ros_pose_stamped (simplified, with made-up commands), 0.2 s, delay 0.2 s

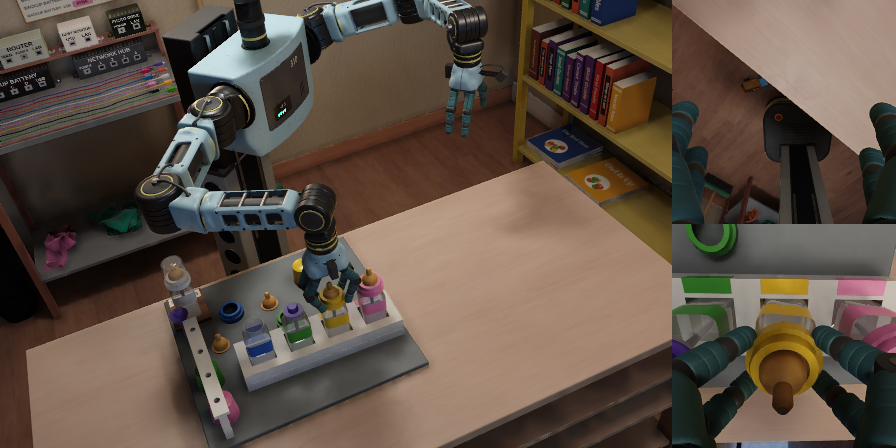R 448 -442 144, 1 0 -100, 66 75 0, 36, tips 19 -26 131, 19 26 131, -19 27 131, -19 -26 131. L 539 91 254, 0 0 -100, 0 -100 0, 112, tips 19 66 131, 19 -66 131, -19 -66 131, -19 66 131. Base. Camera 977 -1212 1107, -41 64 -64, 88 45 -11
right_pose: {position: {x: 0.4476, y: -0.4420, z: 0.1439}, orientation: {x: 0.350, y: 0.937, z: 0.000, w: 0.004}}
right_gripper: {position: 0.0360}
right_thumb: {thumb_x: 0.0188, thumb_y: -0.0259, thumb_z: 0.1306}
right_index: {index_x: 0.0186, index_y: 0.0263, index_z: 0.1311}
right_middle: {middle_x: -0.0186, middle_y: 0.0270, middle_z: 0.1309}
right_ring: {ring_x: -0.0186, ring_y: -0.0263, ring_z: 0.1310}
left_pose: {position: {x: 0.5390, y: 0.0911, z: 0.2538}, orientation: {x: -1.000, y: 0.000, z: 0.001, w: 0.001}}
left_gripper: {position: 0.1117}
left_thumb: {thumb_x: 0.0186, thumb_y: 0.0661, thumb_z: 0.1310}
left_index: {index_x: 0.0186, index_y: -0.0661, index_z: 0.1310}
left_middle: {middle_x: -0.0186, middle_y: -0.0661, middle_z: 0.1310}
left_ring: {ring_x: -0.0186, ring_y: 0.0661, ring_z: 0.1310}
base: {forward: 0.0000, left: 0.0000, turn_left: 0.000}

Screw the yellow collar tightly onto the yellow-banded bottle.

right_pose: {position: {x: 0.4474, y: -0.4425, z: 0.1439}, orientation: {x: 0.491, y: 0.871, z: 0.000, w: 0.003}}
right_gripper: {position: 0.0376}
right_thumb: {thumb_x: 0.0189, thumb_y: -0.0280, thumb_z: 0.1306}
right_index: {index_x: 0.0186, index_y: 0.0286, index_z: 0.1311}
right_middle: {middle_x: -0.0186, middle_y: 0.0292, middle_z: 0.1310}
right_ring: {ring_x: -0.0186, ring_y: -0.0285, ring_z: 0.1310}
left_pose: {position: {x: 0.5390, y: 0.0910, z: 0.2538}, orientation: {x: -1.000, y: 0.000, z: 0.001, w: 0.001}}
base: {forward: -0.0001, left: -0.0001, turn_left: 0.000}
